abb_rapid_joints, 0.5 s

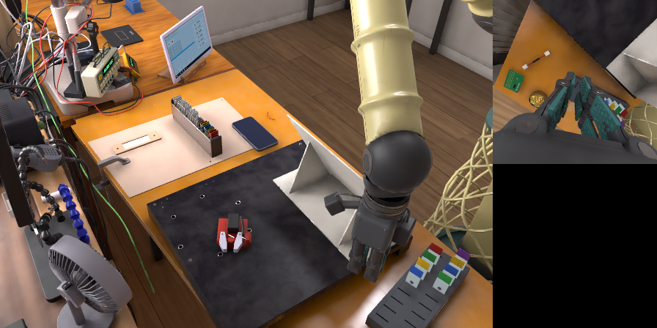R joints 130 16 38 104 -53 -51 129, 718 -41 187, 0 0 -100, -95 -31 0, 12. Torso joints 605. Base. Camera 1157 195 824, -46 -59 -67, -78 62 -1
MoveAbsJ [129.6,16.4,38.5,104.4,-53.3,-51.1,128.7], vmax, fine, tool0;
g_MoveTo 12.0;
Set_torso [605.1];
Set_base [0.0,0.0,0.0];

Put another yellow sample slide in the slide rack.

MoveAbsJ [135.8,12.0,36.2,118.3,-54.0,-41.5,147.7], vmax, fine, tool0;
Set_base [0.2,0.1,0.0];
